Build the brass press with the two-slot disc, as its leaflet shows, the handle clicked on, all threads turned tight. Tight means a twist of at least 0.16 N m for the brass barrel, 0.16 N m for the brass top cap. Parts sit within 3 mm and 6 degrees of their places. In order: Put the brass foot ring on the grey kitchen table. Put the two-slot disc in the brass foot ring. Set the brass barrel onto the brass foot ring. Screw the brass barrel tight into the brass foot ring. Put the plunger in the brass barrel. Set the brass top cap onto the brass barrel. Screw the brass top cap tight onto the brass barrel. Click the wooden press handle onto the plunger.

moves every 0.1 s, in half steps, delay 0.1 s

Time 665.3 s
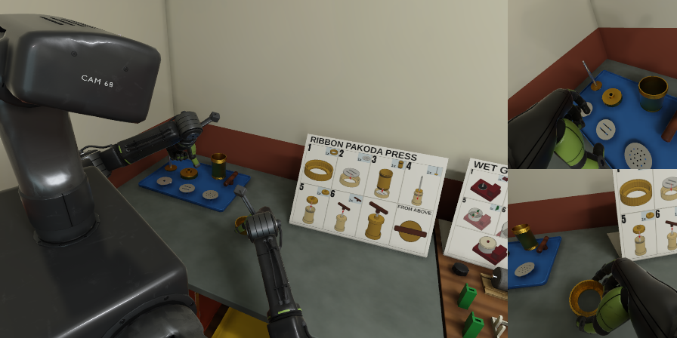C530 R499657433450575543565499576042t515508625i515586625m506545563r490542556l478541551e526644322 L452638487513598512571499429035t515488612i515419613m506456575r490460566l479461559e397614435

R489540498 L475584522481482519500
R500522496 L484570511488488512500
L491548504496494507500
R500496496500500500500 L496524500
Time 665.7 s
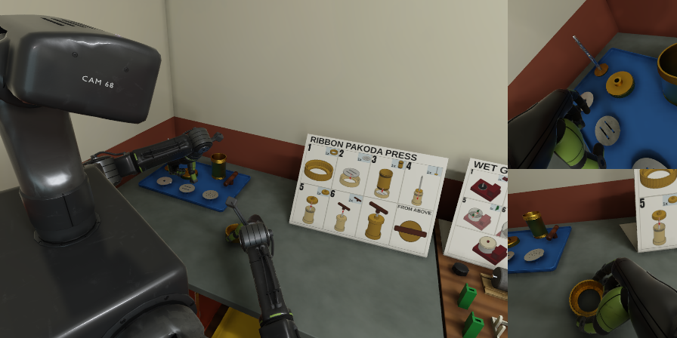C530 R496664434448574542562499578042t515508625i515586625m506545563r490542556l478541551e524646320 L447656491501600500578500438035t515488612i515419613m506456575r490460566l479461559e402619434

L499504497500500500500
L499496497
hold
hold
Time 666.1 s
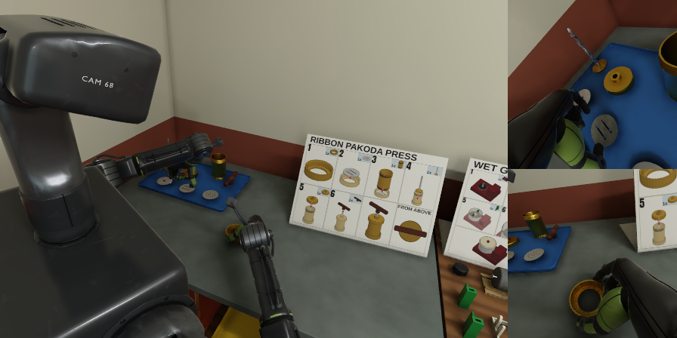C530 R496664434448574542562500578042t515508625i515586625m506545563r490542556l478541551e524646320 L447658491500600500578500438035t515488612i515419613m506456575r490460566l479461559e402619434

hold
L500494496
hold
L500494496
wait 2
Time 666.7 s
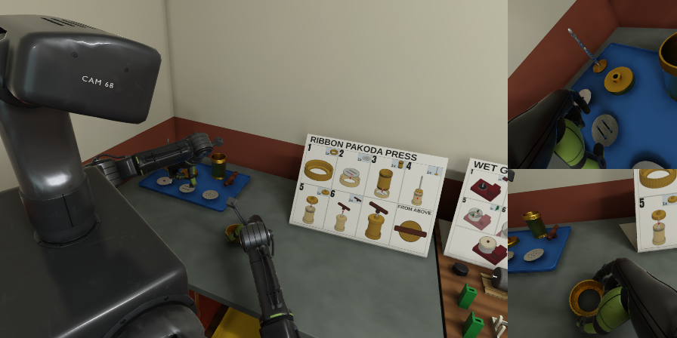C530 R496664434448574542562500578042t515508625i515586625m506545563r490542556l478541551e524646320 L447657491500600500578500438035t515488612i515419613m506456575r490460566l479461559e402619434

Rt500515499i501485499l500501500
Rt500507500i501493500
Rt500499500i500501500l500499500
Rt501497500i500502500l500499500
Rt501496500i500504500
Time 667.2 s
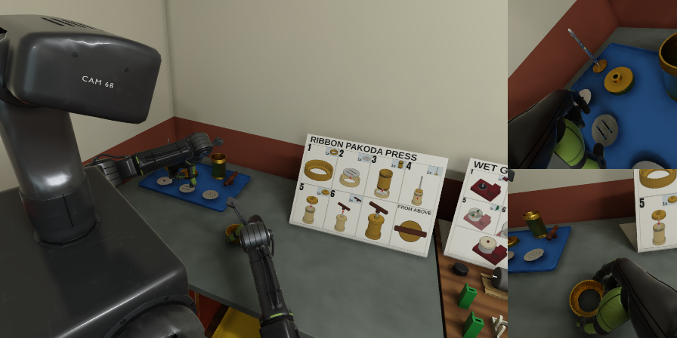C530 R496664434448574542562500578044t514507625i515587625m506545563r490542556l478541551e524646320 L447657491500600500578500438035t515488612i515419613m506456575r490460566l479461559e402619434

Rt501492500i500507500m500499503r500499502l501500501
Rm500499507r500497503l501499503
Rt500496500m500498507r500498506l501498504
Rt500499500m500499507r500499504l500499505
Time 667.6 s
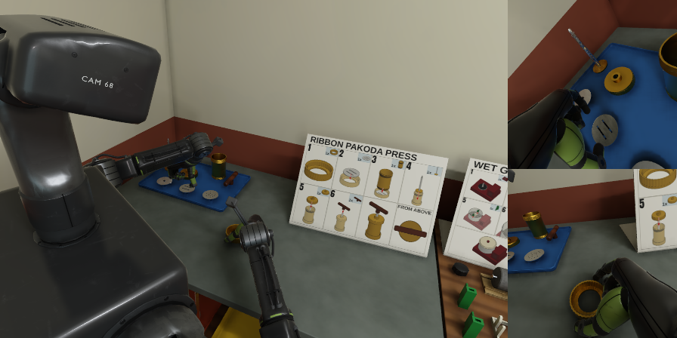C530 R496664434448574542562499578054t515500625i514594625m506543567r490540559l478540553e524646320 L447657491500600500578500438035t515488612i515419613m506456575r490460566l479461559e402619434

Rm500500505r500500503
Rm500501504r500500502l500500502
Rr500500502l501500502
Rr500500502
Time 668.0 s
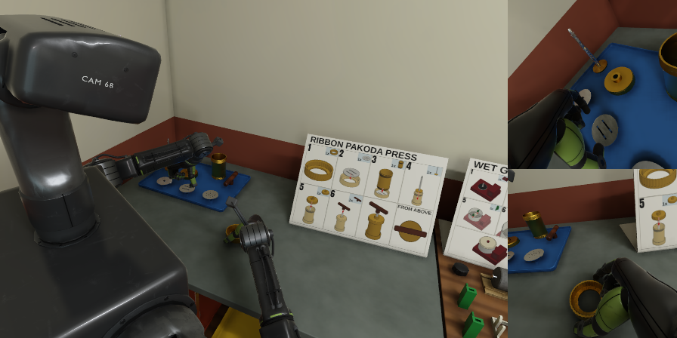C530 R496664434448574542562499578054t515500625i514594625m506543574r490540563l478539557e524646320 L447657491500600500578500438035t515488612i515419613m506456575r490460566l479461559e402619434

Rr500500502l500500502
Rr500500502 L501500498
Rl500500501 L503508502
Rr500500501 L505516503
L506522501
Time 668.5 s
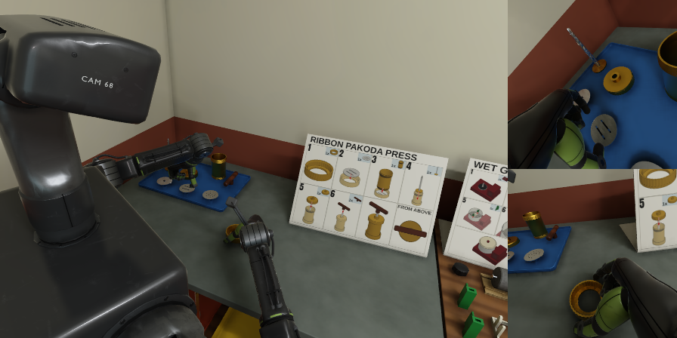C530 R496664434448574542562499578055t515500625i514594625m506544574r490540566l478539559e524646320 L447659492500600500578500438035t515488612i515419613m506456575r490460566l479461559e403620434

L503522499
L499516497
R499498497 L499506497
hold
